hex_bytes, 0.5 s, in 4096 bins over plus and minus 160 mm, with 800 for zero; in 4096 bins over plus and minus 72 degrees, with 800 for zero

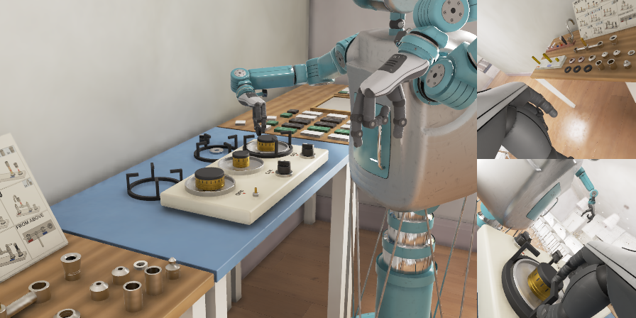R 65 531 1822, 13 90 -42, 26 -44 -86, 21, tips 14 21 124, 15 70 125, 7 45 63. L 231 285 939, 0 100 0, 87 0 49, 48, tips 15 -3 124, 15 -90 126, 6 -43 74. Base. Camera 628, -1 33 95, 100 2 0

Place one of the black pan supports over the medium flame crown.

806802813800800800AE57F96D08277EE9358388007F28348008008008008008007DF800800800800800800800800800800800800
